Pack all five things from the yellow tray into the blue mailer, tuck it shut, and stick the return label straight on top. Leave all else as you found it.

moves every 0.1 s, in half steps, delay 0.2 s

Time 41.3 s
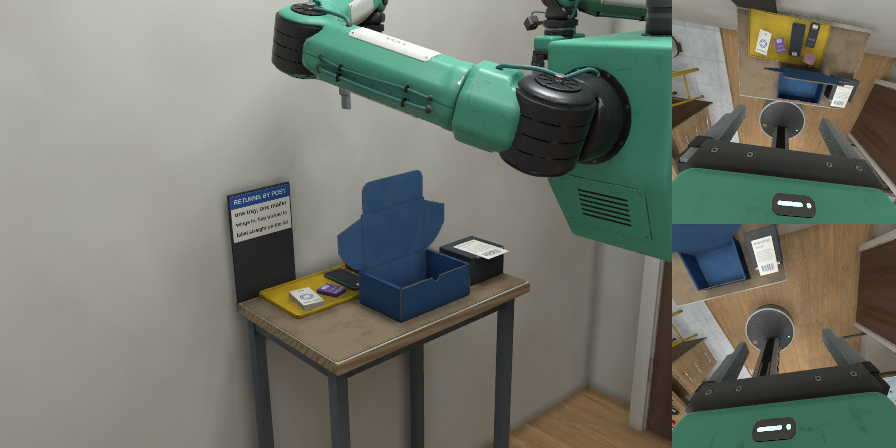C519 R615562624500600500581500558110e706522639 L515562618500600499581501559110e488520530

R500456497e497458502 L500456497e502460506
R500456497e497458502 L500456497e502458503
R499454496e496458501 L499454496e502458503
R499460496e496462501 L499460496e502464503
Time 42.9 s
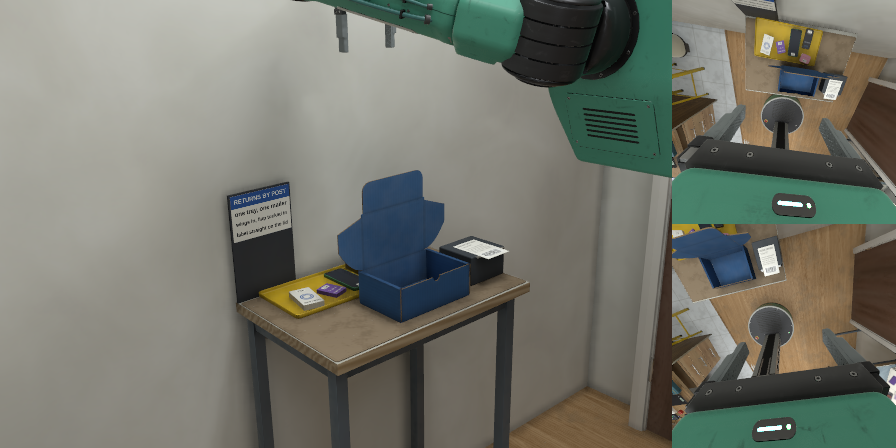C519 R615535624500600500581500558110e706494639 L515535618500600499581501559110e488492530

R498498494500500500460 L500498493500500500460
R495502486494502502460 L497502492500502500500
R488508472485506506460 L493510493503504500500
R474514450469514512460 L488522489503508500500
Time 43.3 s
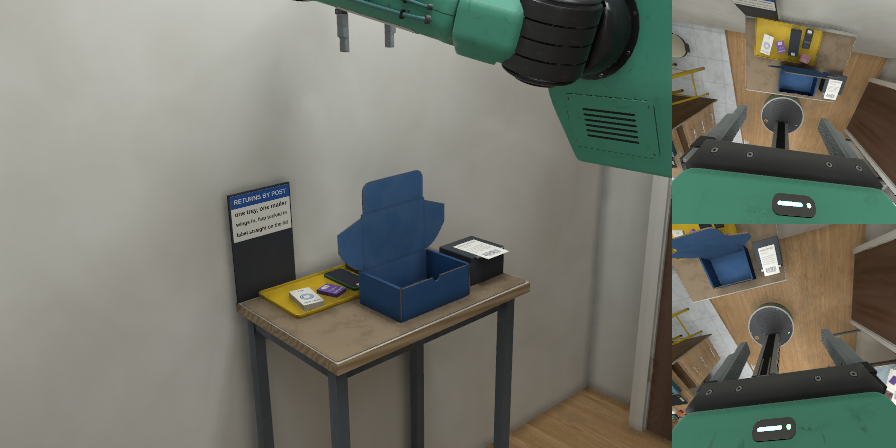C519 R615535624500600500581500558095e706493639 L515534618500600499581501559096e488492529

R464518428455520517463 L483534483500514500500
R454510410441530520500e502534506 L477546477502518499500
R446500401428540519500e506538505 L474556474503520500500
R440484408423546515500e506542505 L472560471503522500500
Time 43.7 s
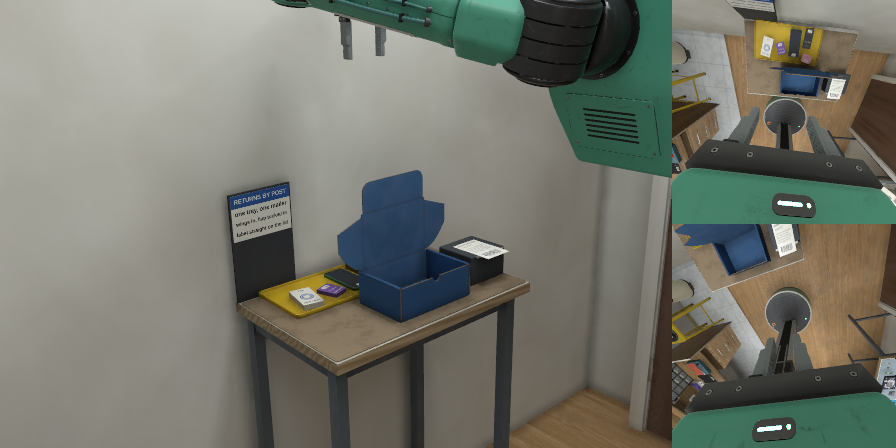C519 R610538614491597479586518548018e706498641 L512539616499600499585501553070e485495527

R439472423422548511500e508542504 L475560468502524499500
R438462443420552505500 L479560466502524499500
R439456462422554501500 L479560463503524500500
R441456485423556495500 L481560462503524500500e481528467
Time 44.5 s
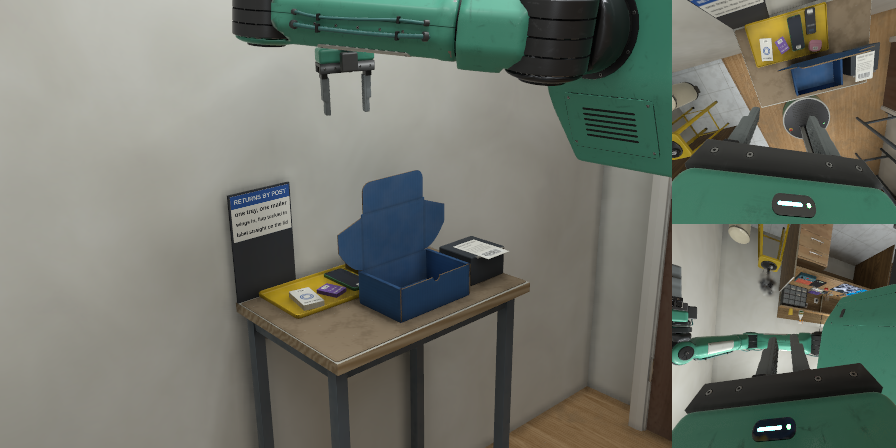C519 R584528592440533427580524445018e710514641 L503566603501600503598499521070e475509512

R457506564429556479500e509518496 L492556454502526499500
R467524575431556475500e513520494 L496556452502526499500
R475540579431554471500 L499554450503526500500
R484556582429554469500 L500552448503526500500
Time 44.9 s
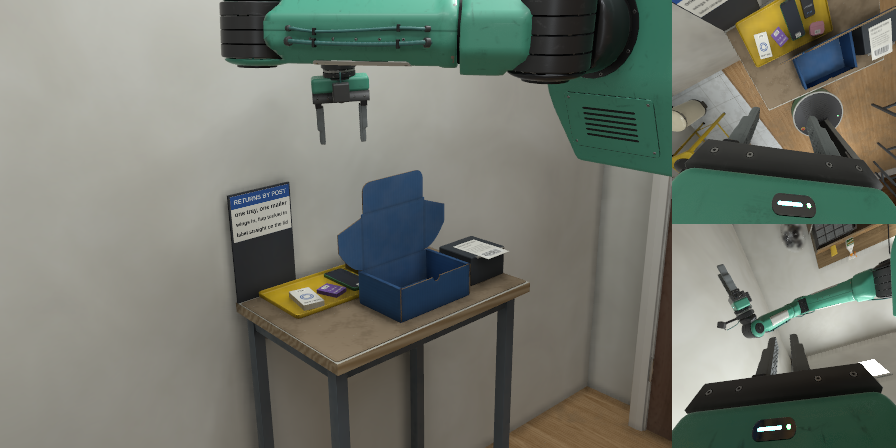C519 R573526604416508447550475417018e713519640 L500579594502600504600498502070e472516502

R494572582433554467500 L502552447502526499500
R507588576436554464500 L507550447503528498500e493518456
R519602569435554463500 L510548444503528498500
R533616558435552460500 L511546443503528498500
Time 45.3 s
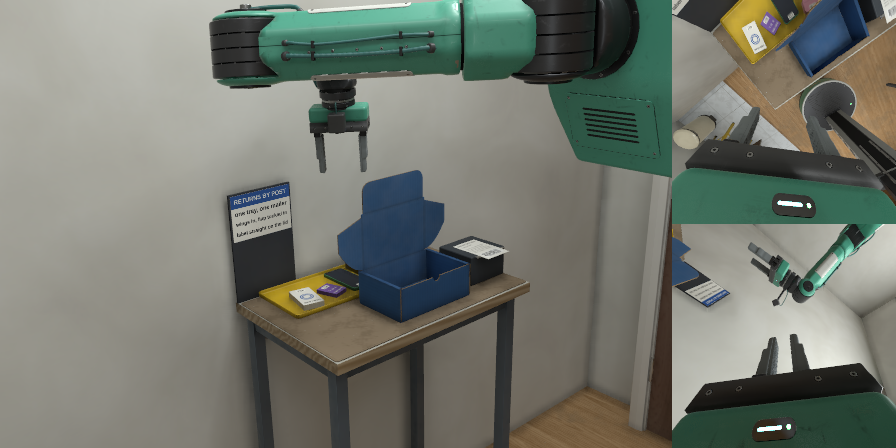C519 R569538622402510480506427432018e716522639 L500591583503600505598498482070e470522492

R545624547436552457500 L513544442503528498500
R558628530439550455500 L515542441504528499500
R569630515443548454500 L518540441504528499500
R580626500445546453500 L522538438503528498500
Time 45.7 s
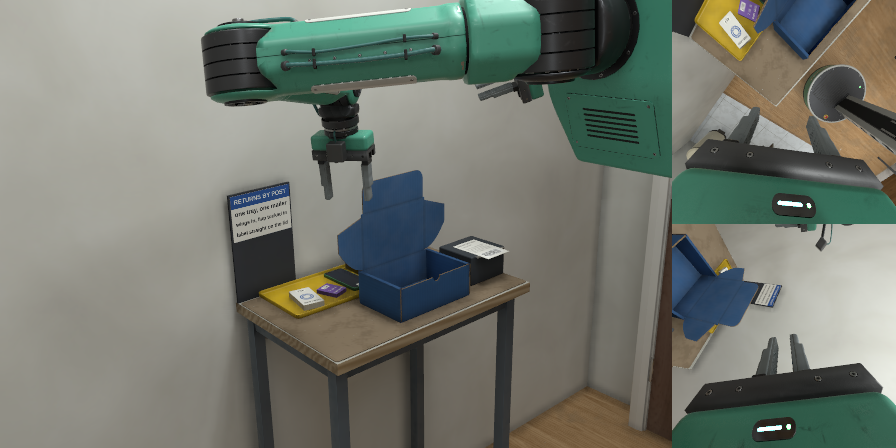C519 R576563636407536508463409481018e717519638 L502602571507600507592496461070e469526481

R590622486447544452500 L524534437505528497500e503506452
R597612471450542450500 L527530437506528498500
R603602459452540448500 L530528438506528498500
R605590448454538449500e504518499 L531526439505530497500
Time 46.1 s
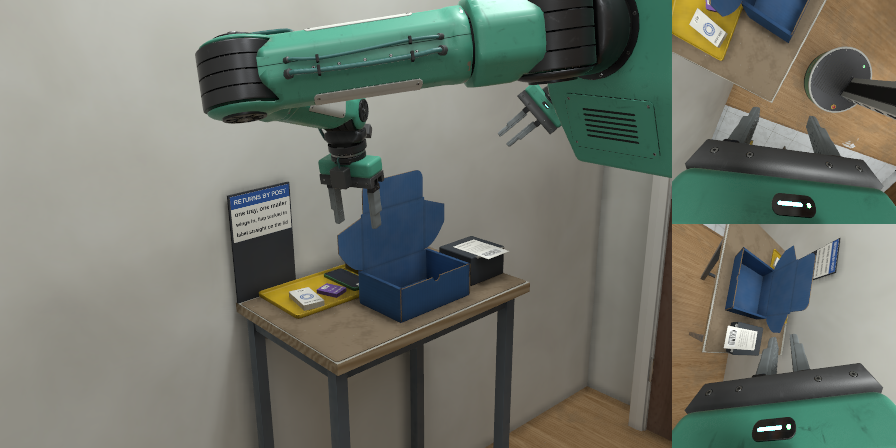C519 R593591637430570515438430535018e718517638 L507610558510599509582497442070e469528470

R605578441457534449500e505526497 L532522441505528497500
R595560441463528455500e504516499 L531516447506524498500
R579540449470520465500 L526510457506520498500
R555524464480514475500 L518508470503514498500
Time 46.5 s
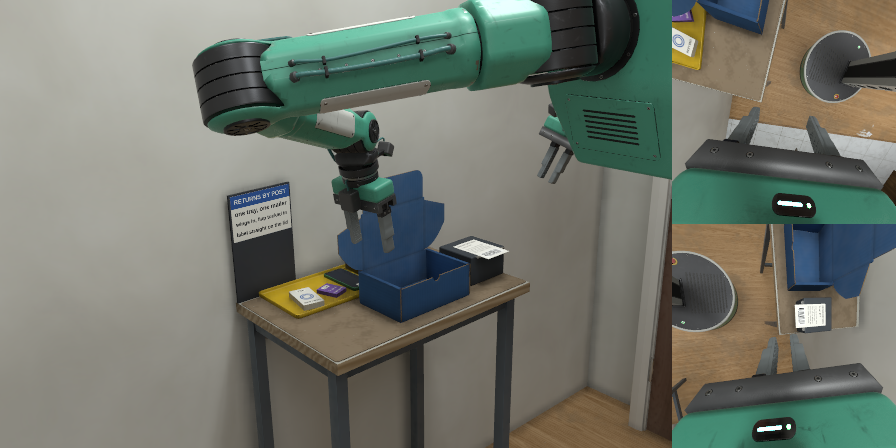C519 R615612627464593501435474571018e719520637 L513616545514598510567498426070e470530459

R533512477489508484500e505518497 L510502483502508499500
R514504488494502492500 L506500491
R507500495498500497500
hold
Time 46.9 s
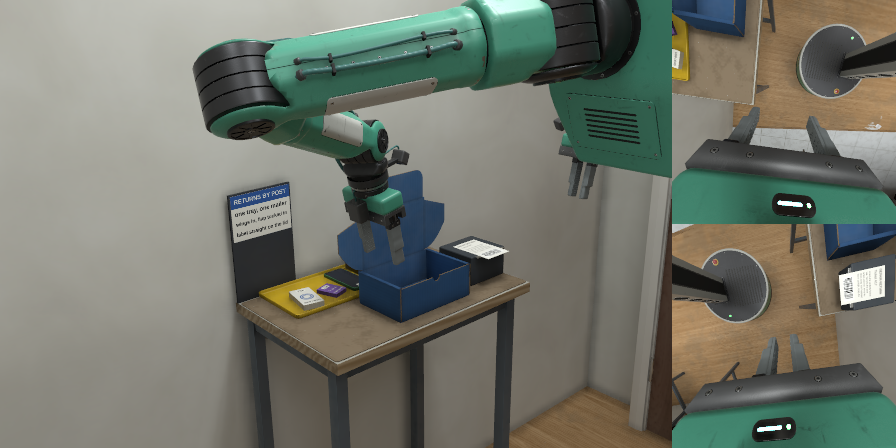C519 R628618619482598489442499581018e721523636 L517618538517598512559500419070e472530453

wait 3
R500498497
L502498496
hold
hold
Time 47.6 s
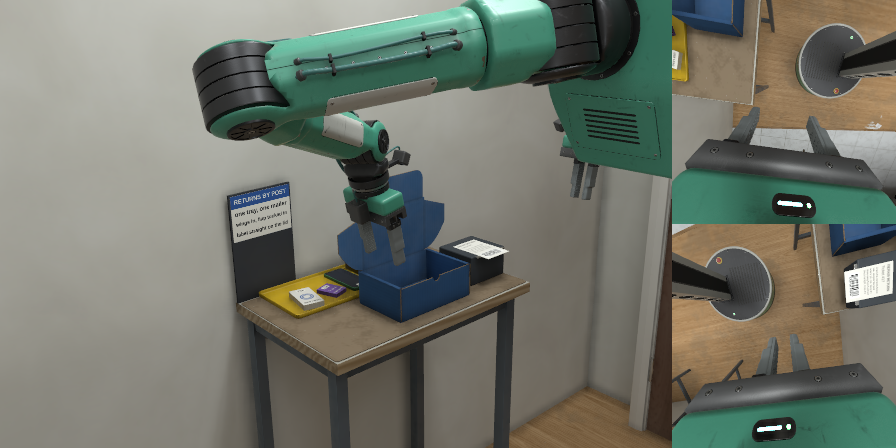C519 R629618618484598488442500581018e721523636 L517618538517598512558500419070e472530453

hold
B502500500
B509500501
B520499501
B530499502
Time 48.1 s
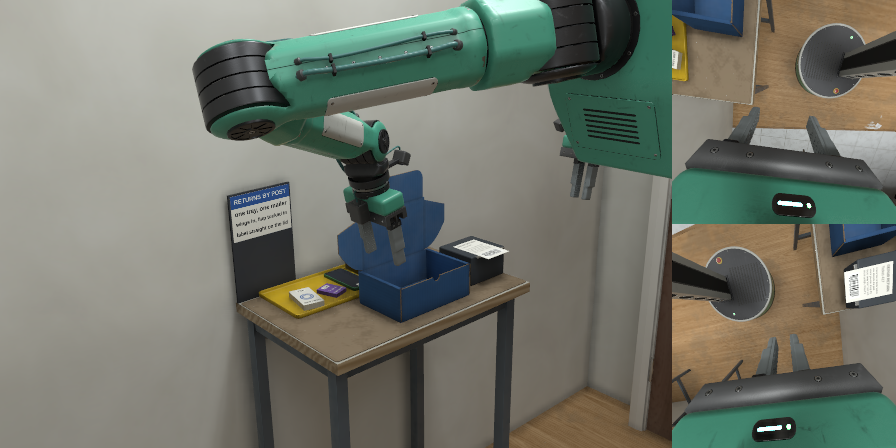C519 R629618618483598488442500581018e721523636 L517618538517598512558500419070e472530453

R496502505 B539499503
B546499503
B551498503
B555498504
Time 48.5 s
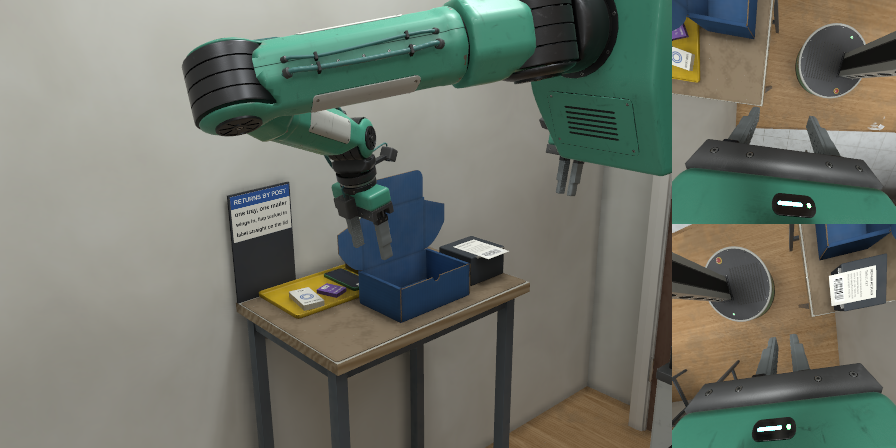C519 R621618628483598488441500581018e713523647 L511618547516598512559500419070e465530462

B556498504
B555499504
B552499504
B547499503
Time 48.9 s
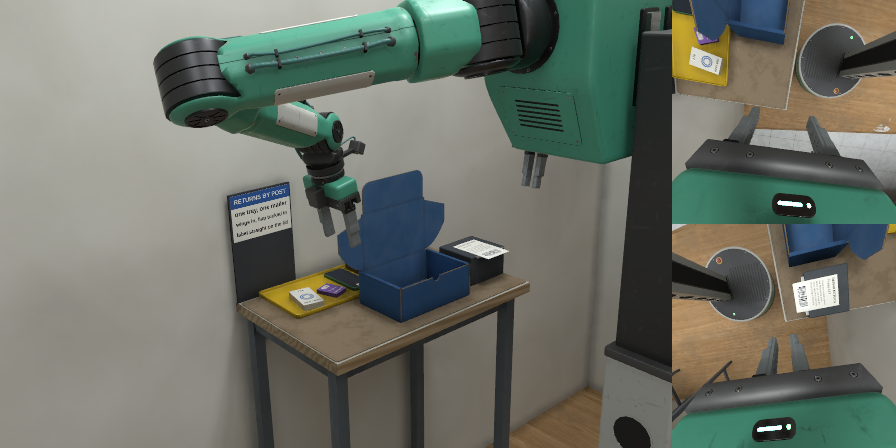C519 R607618647484598487440500580018e699523667 L497618565517598512560500420070e453530479

B540498503
B531499502
B523499502
B512500501
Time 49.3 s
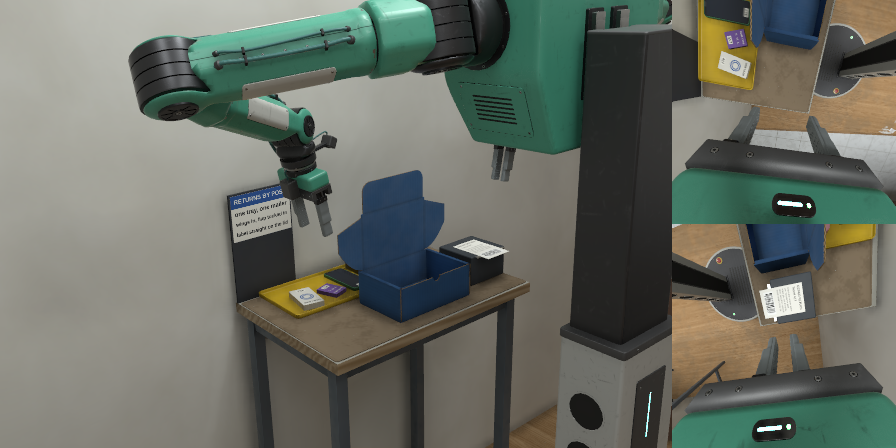C519 R593618664484598487439501580018e686523684 L484618581517598512561499420070e442530494

hold
hold
hold
hold
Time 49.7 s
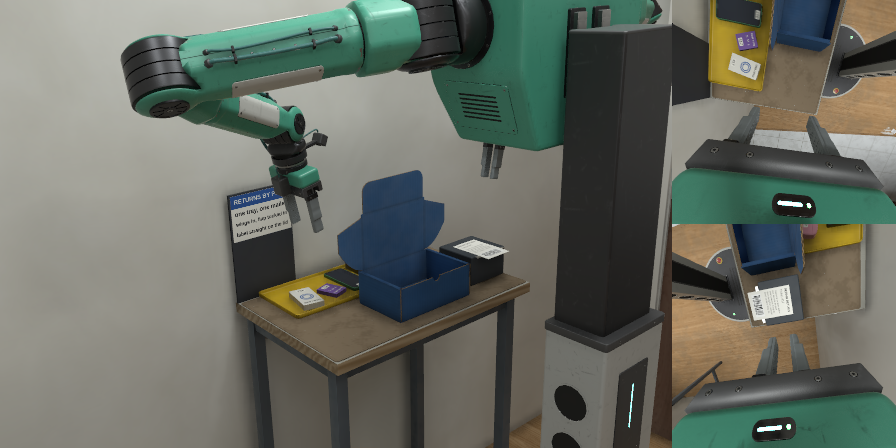C519 R589618669484598487439500579018e682523690 L481618586516598512561499421070e438530499

hold
L503506522497488500500
L511512544496472501500
L518522571494454502500
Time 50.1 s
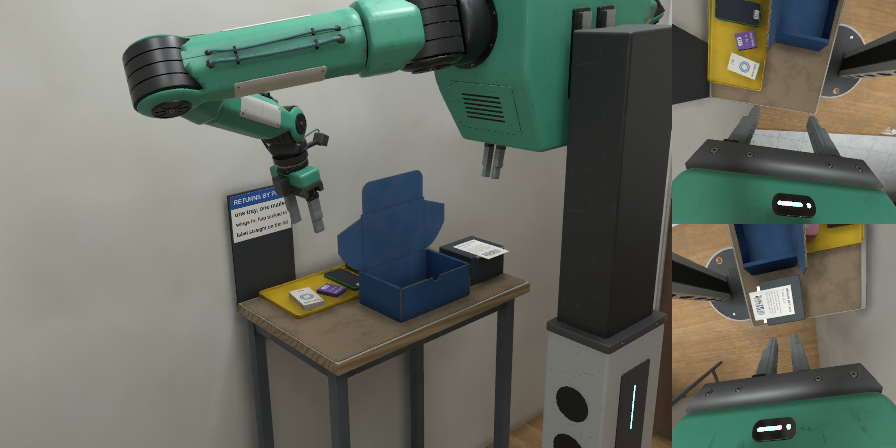C519 R590618669484598487439500579018e681523690 L481618585516598512561500421070e438530499

R503498498 L524530593493440500500
L526536611490432500500
L527536615488428501500e508546641
L528536617490426502500
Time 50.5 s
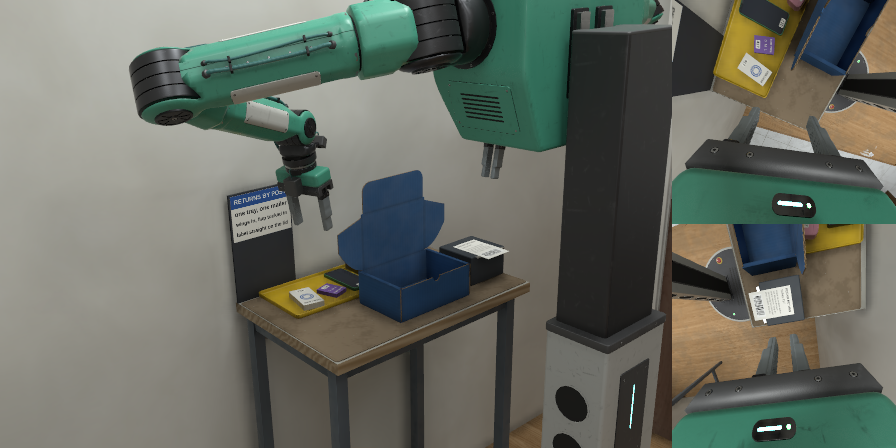C519 R590618669484598487439500579018e681523690 L484623600512599512583497444070e436536517

L528536613491428501500
L528540610491428501500
L527546608491428501500
L523556603491432501500e561550608
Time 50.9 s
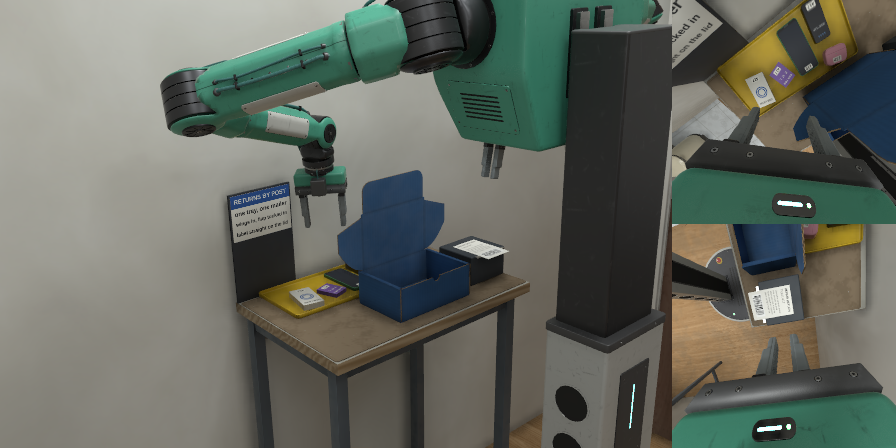C519 R590618669484598487439500579018e681523690 L490632626505600508600495495070e440547546

L520570596491438501500e567548599
L517584576494450502500
L512590552497464502500
L507574527500478500500
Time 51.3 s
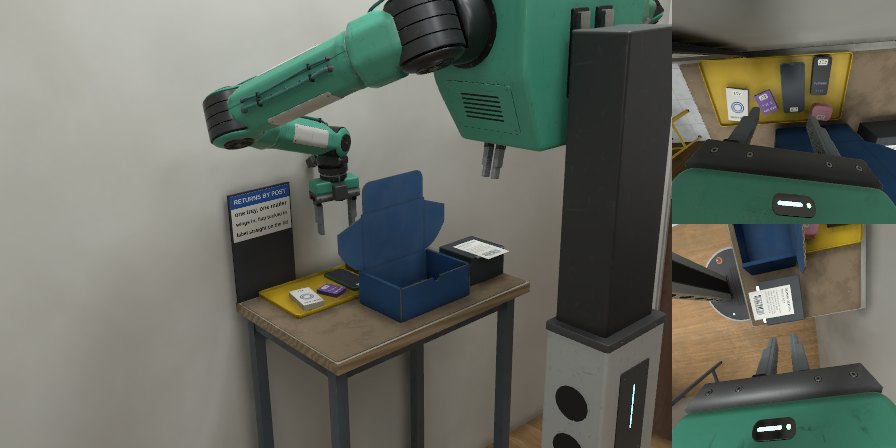C519 R590618669484598487439500579018e681523690 L495644649501600501590498545070e453558570

L500552507
L494526499501498502500
L496510498
hold
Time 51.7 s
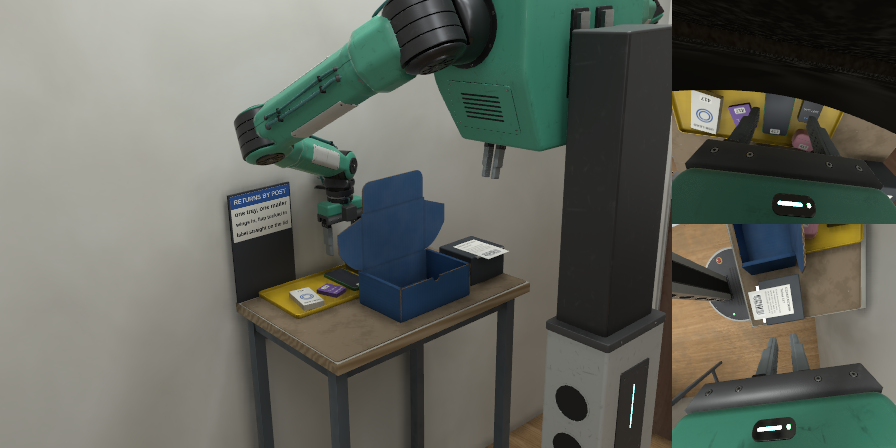C519 R590618669484598487439500579018e681523690 L498660657501600499580500560070e464568578

hold
hold
L499498496
hold
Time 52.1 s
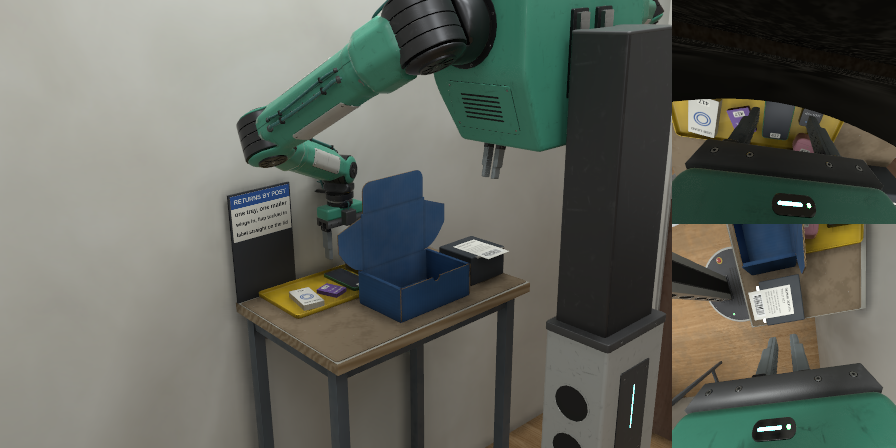C519 R590618669484598487439500579018e681523690 L497662657500600499580500560070e464569578

hold
L499498496
L498498494
hold
hold
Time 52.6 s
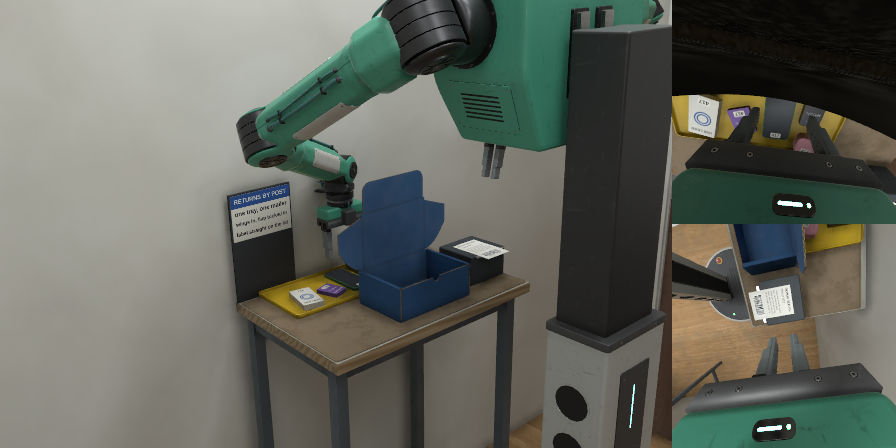C519 R590618669484598487439500579018e681523690 L497662657500600500580500560070e464569578

hold
L500514493500500500497
L499532488
L500552486e517522500
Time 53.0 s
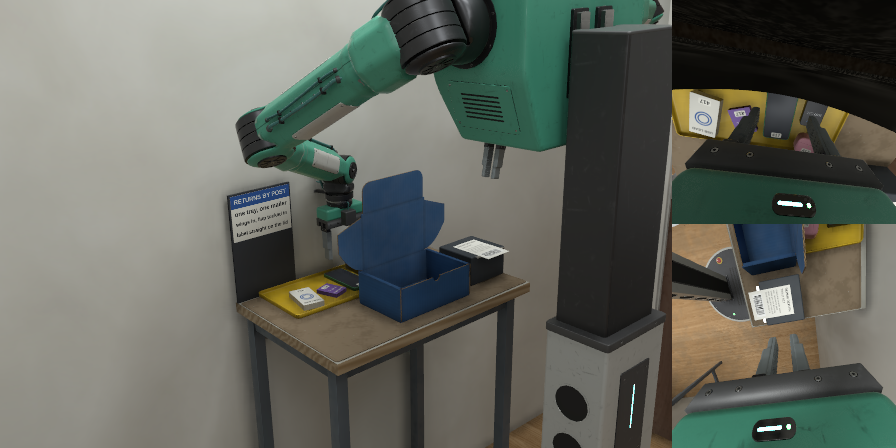C519 R590618669484598487439500579018e681523690 L497662657500600500580500560070e464569578

L500560486502498499500e521524502
L501554487
L500536493
L500518497
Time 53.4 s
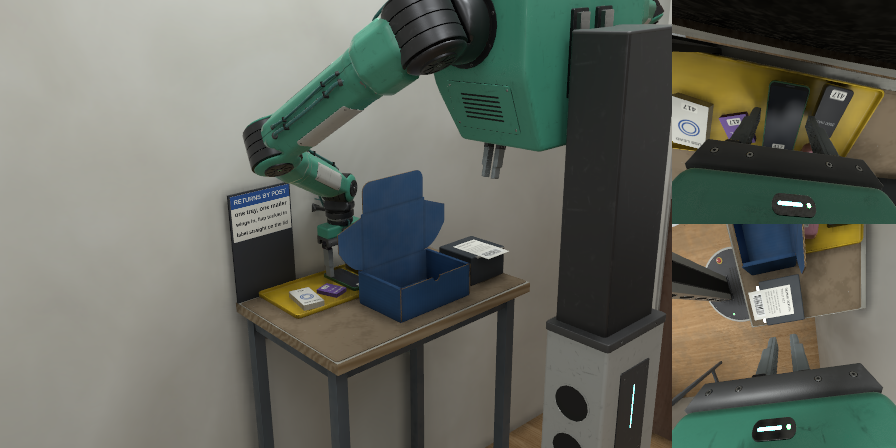C519 R590618669484598487439500579018e681523690 L497674654500600499579500561067e467573577

hold
hold
hold
L499500498500500500493
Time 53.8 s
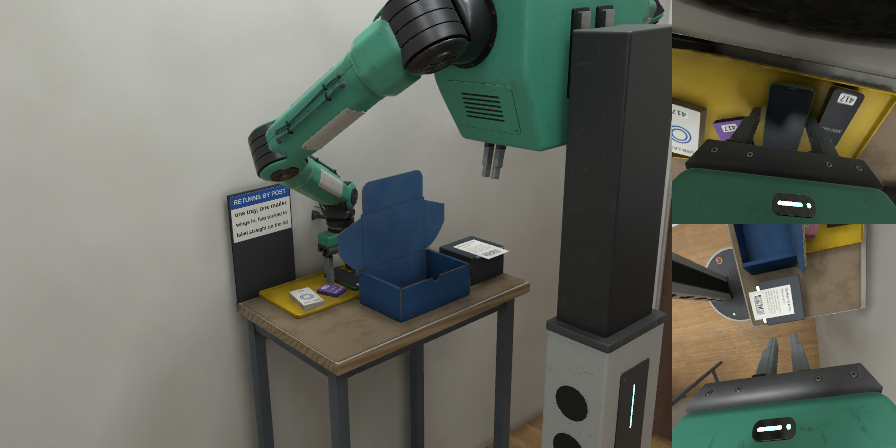C519 R590618669484598487439500579018e681523690 L497677654500600499579500561067e469576578

hold
L499498498502502499493
L500498497502502499493
hold
hold
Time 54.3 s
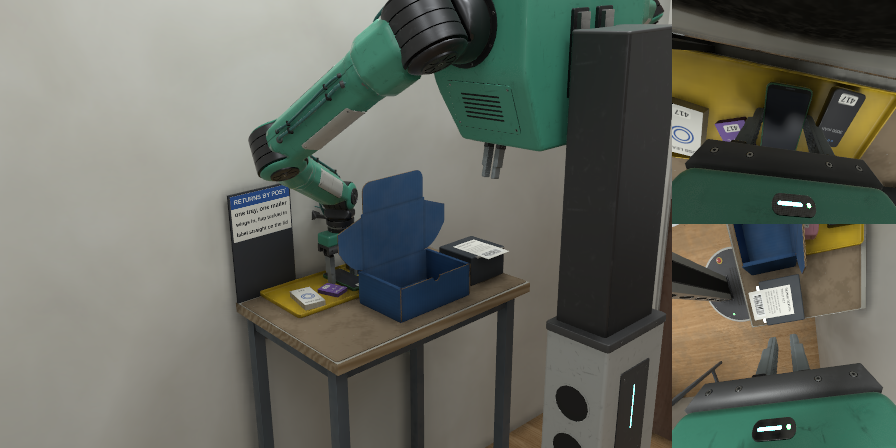C519 R590618669484598487439500579018e681523690 L497677654500600499579500561059e469576578

L500488497500500500493
L500468497500500500504
L499436498
L499402498
L498382497500504500500e455442495
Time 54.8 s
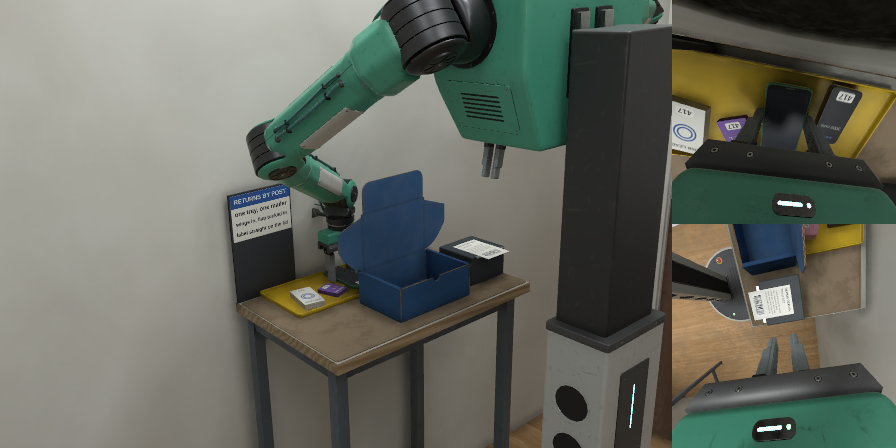C519 R590618669484598487439500579018e681523690 L497674654500600499580500560059e468574577

L499376496500512500500e457436498
L500372497500520500500e463436499
L500370497500526500500e467434501
L500368497500528500500e470432502
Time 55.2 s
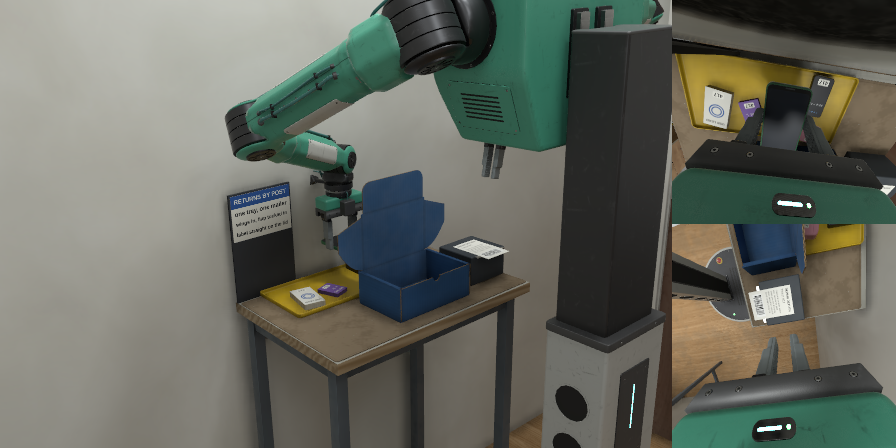C519 R590618669484598487439500579018e681523690 L497651654500600500582500557059e458563575

L500370497499530498500e475434503
L507374493499536498500e480436502
L520382483500544500500e485438506
L545404466498554501500
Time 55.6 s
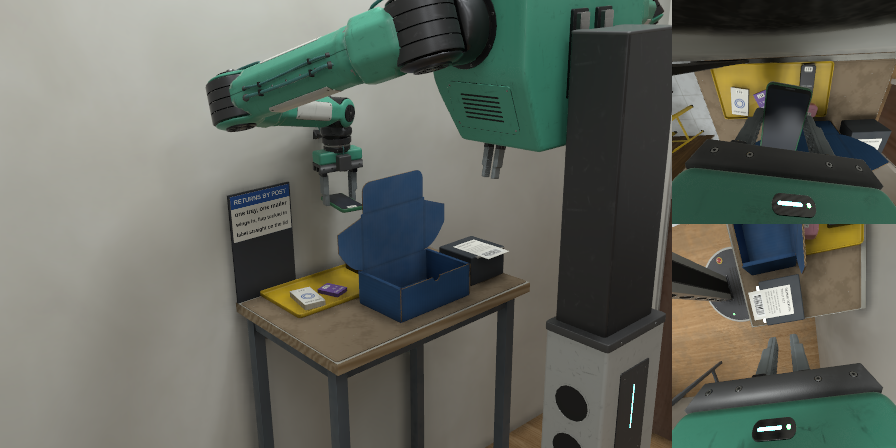C519 R590618669484598487439500579018e681523689 L497623654500600500592500539059e451549574

L573432447498566501500
L593460435500576500500
L603482428500578500500
L605498427500576500500e518498529
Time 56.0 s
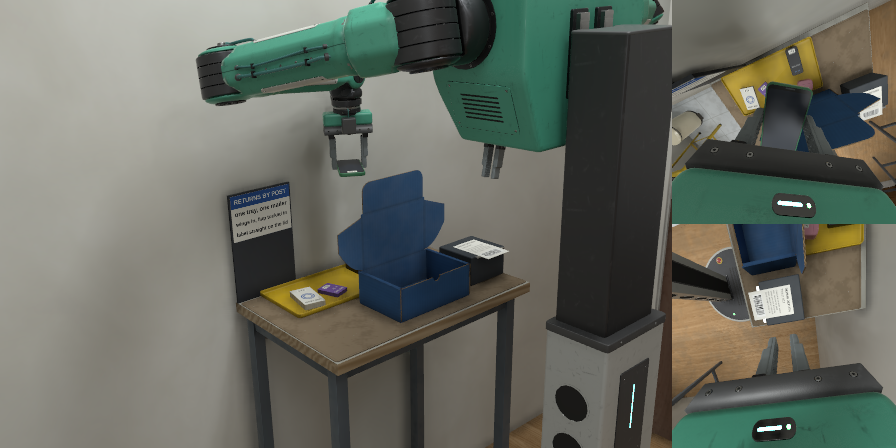C519 R590618669484598487439500579018e682523689 L506603648500600500600500501059e449538575

L607506425500576500500e524498537
L597520432499568498500
L582546443499558498500
L558574457500542500500
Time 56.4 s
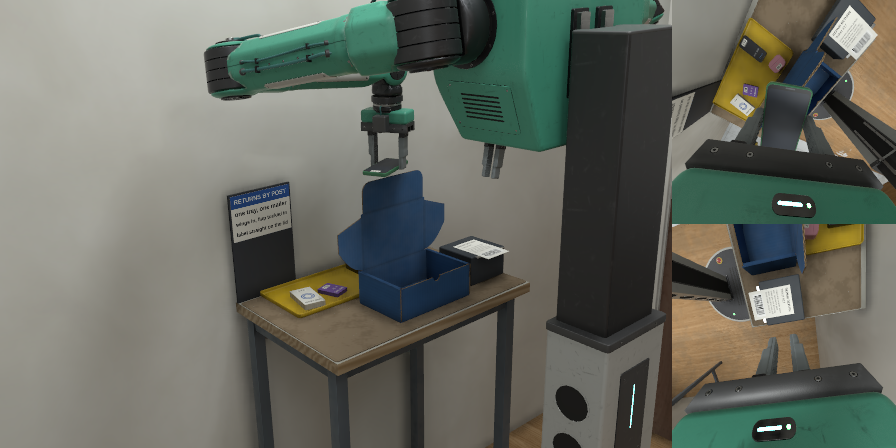C519 R590618669484598487439500579018e681523690 L528602632500600500584501445059e452537581

L532598475500524500500
L514616488500510500500
L503624493
L499622496e520560491
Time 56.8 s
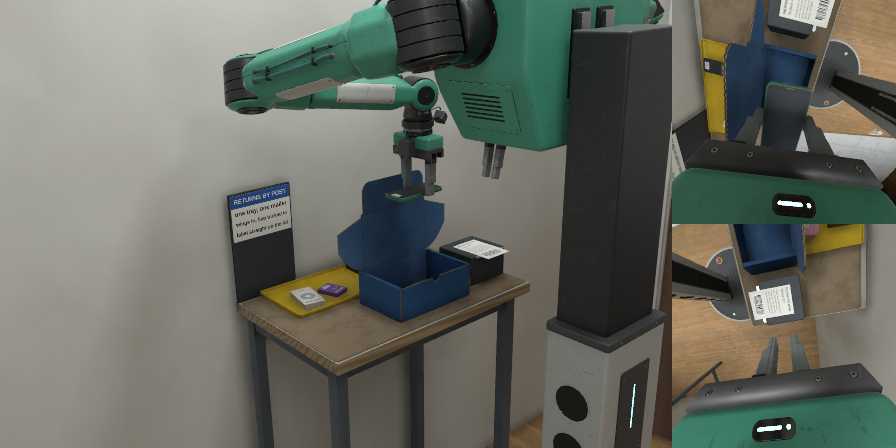C519 R590618669484598487439500579018e681523690 L542617624500600500562500421059e458546586

L500614497
L500594497
L499564498
L499536498
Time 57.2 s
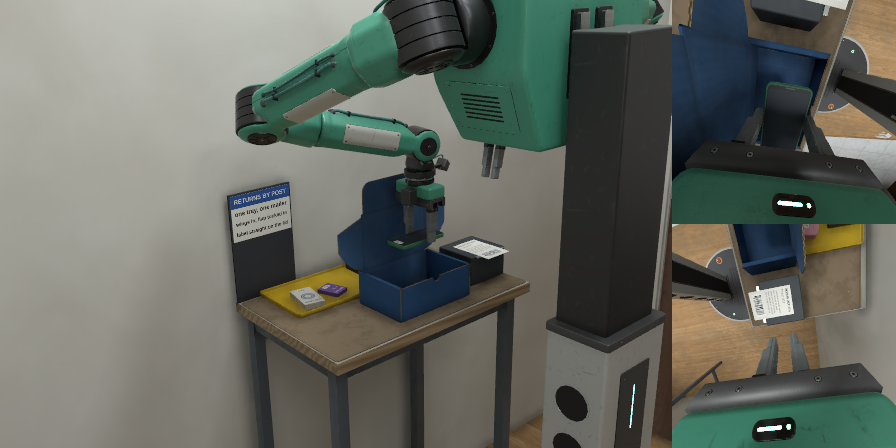C519 R590618669484598487439500579018e681523690 L542644623500600499561500420059e463560584

L500514497
hold
L499498498
hold
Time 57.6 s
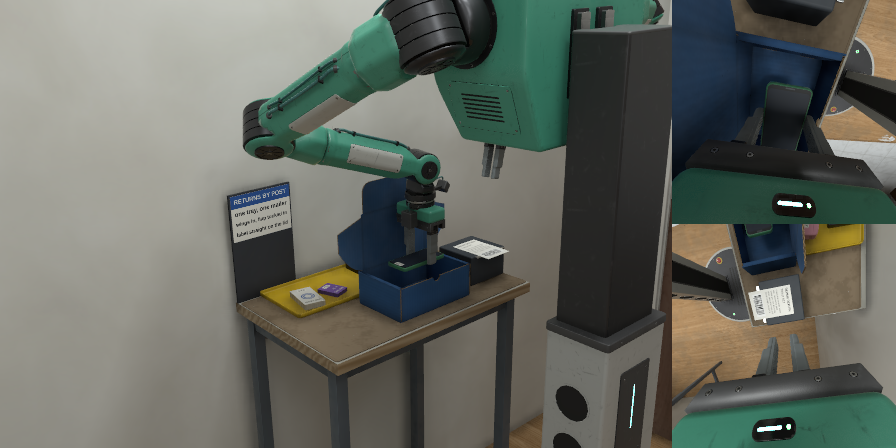C519 R590618669484598487439500579018e681523690 L542654623500600500561500421059e465566582

hold
hold
L499516498
L497540500
L497568500
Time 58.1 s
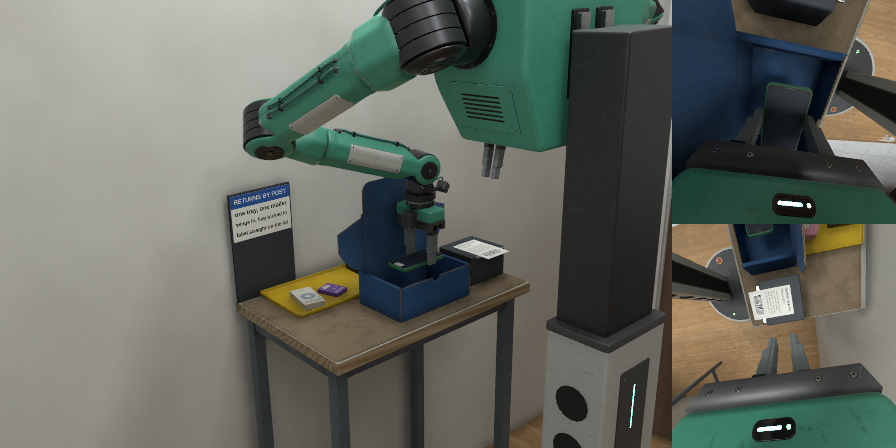C519 R590618669484598487439500579018e681523690 L542654623500600500561500421059e465566582

L499584498e527536496
L500578497e525532497
L500558497
L499538496
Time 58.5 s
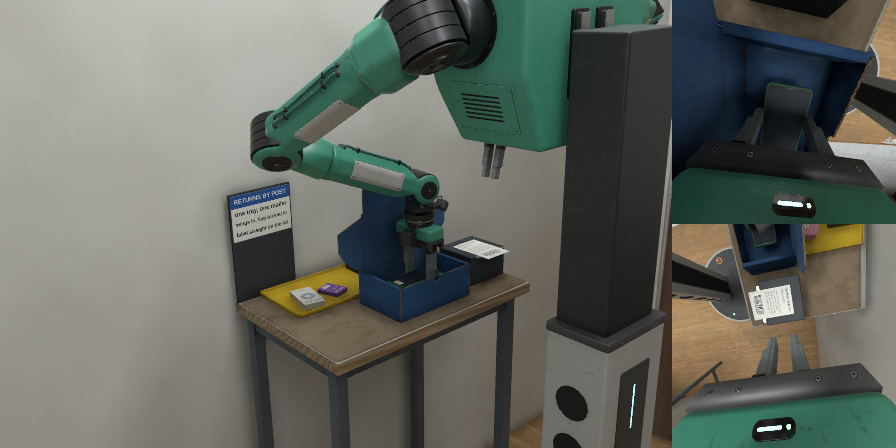C519 R590618669484598487439500579018e681523690 L542668623500600499561500421059e469572581

L499520498
hold
hold
hold
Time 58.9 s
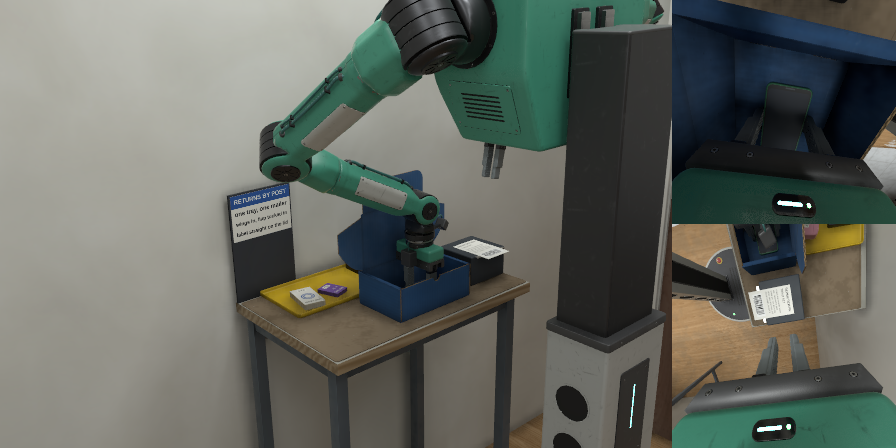C519 R590618669484598487439500579018e681523690 L542677623500600500561500421059e473577581

L500502497500500500510
L500502497500500500509
hold
hold
L497490500
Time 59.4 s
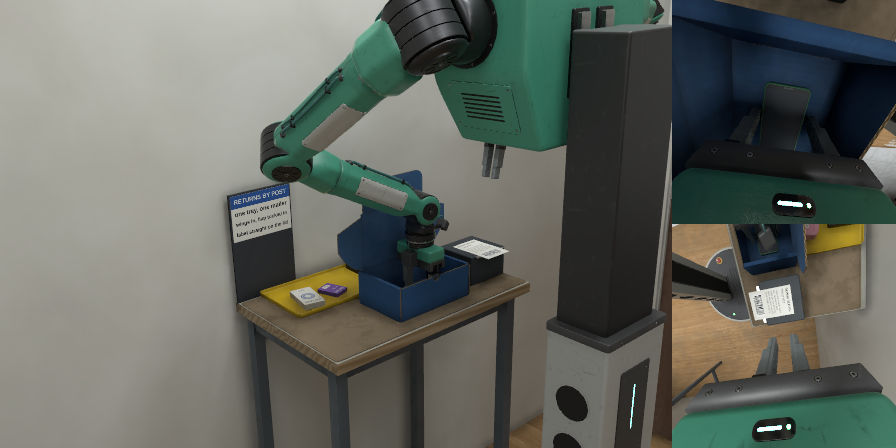C519 R590618669484598487439500579018e681523690 L542677623500600500561500420068e473577581

L497468500
L499434498
L499402496e467450509
L499380496e463438514
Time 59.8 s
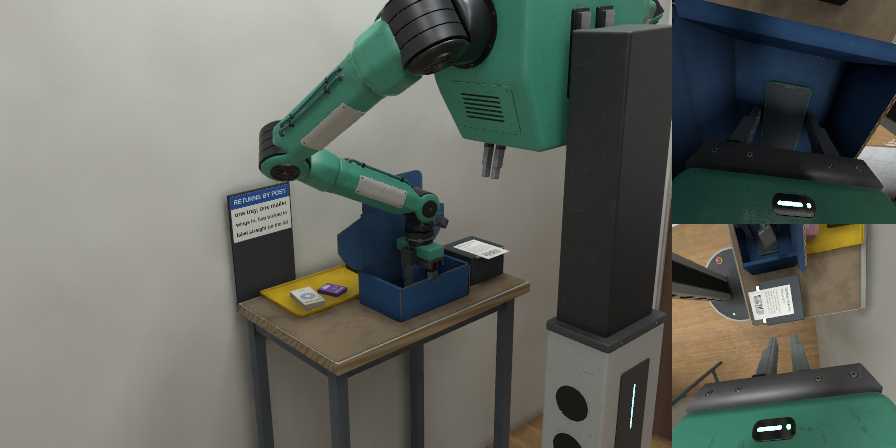C519 R590618669484598487439500579018e681523690 L542674624500600500561500420068e472576581

L500372497e465436512
L500368497e469436512
L500368497e472432512
L499366496e475430513
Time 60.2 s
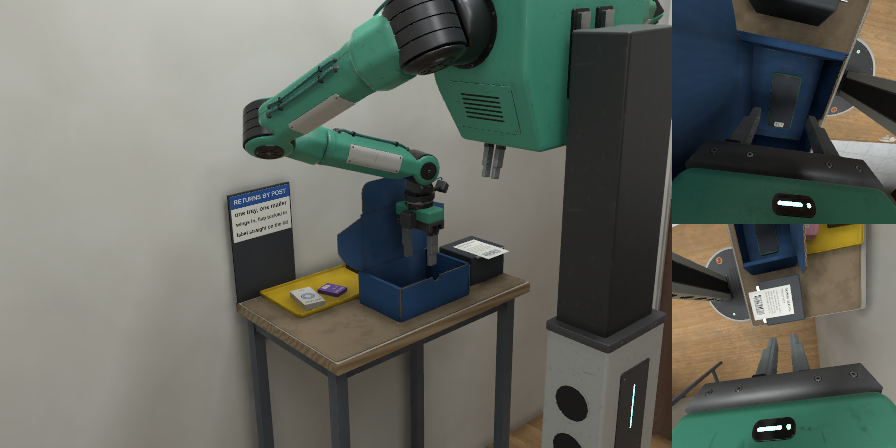C519 R590618669484598487439500579018e681523690 L542651624500600500561500421068e464564583

L499366496e478428513
L487372499500498500500e473428504
L466380504500494497500e464428484
L435406509502488496500
